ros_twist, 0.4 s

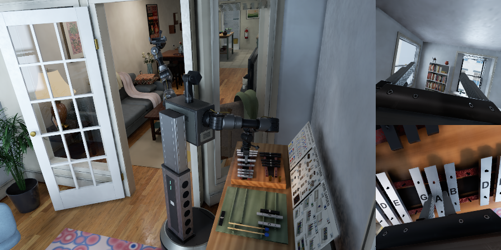R 407 -260 89, 0 0 -100, -81 -59 0, 21. L 175 491 1027, -63 -71 33, -75 66 -3, 110. Base. Camera -1086 -1409 1241, 57 71 -40, 76 -64 -6

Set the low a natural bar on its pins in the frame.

right_twist: {linear: {x: -0.001, y: 0.001, z: -0.012}, angular: {x: 0.00, y: 0.00, z: 0.00}}
right_gripper: {position: 0.012}
left_twist: {linear: {x: 0.000, y: 0.000, z: 0.000}, angular: {x: 0.00, y: 0.00, z: 0.00}}
left_gripper: {position: 0.110}
cmd_vel: {linear: {x: 0.000, y: 0.000}, angular: {z: 0.000}}
